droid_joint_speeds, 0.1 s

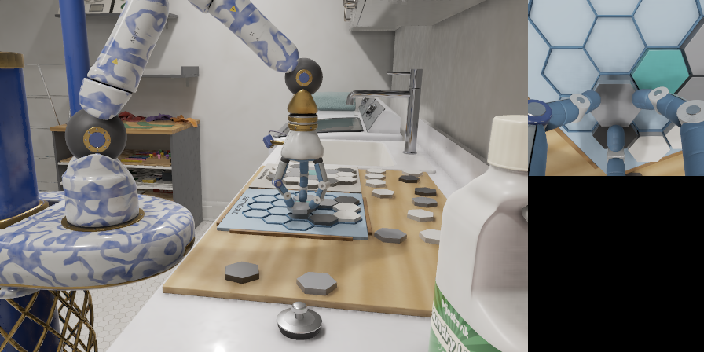R joints -31 20 -19 114 9 47 -23, 454 102 57, 1 0 -100, 87 50 1, 36, tips 0 -25 146, 23 13 146, -23 13 146. Torso joints 585. Base. Camera 526 -784 328, -16 96 -24, 99 17 0

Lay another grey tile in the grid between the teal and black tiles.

[0.02, 0.04, 0.02, 0.02, 0.02, -0.07, -0.02, 0.85, 0.000, 0.000, 0.000, 0.000, 0.000, 0.000, 0.000, 0.000, 0.000, 0.000, 0.000, 0.000, 0.00]
